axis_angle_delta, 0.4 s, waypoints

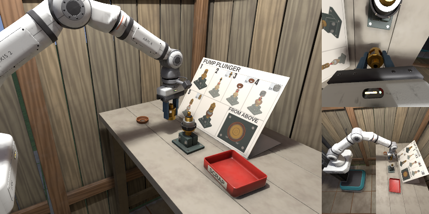R 723 68 83, 0 0 -100, -96 -28 0, 41. Camera 304 -634 463, 43 81 -39, 88 -47 -1

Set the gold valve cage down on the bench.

position: 0.1 0.8 -5.5; rotation: 0.02 -0.02 -1.00 11.5; gripper: 3.0
